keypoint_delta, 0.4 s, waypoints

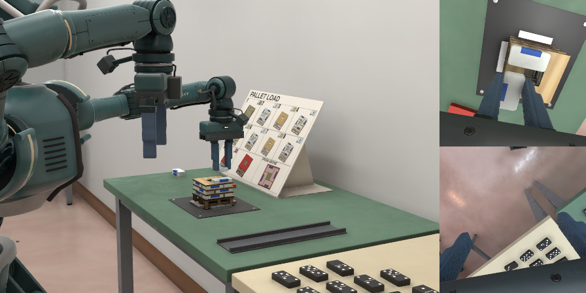R -109 184 1024, 0 100 0, 5 0 100, 110. L 5 350 1626, 1 100 0, -90 1 -45, 25. Base. Camera 456, 0 18 98, 100 0 0

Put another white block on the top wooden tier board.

L499517499507499503492499495 B500500500
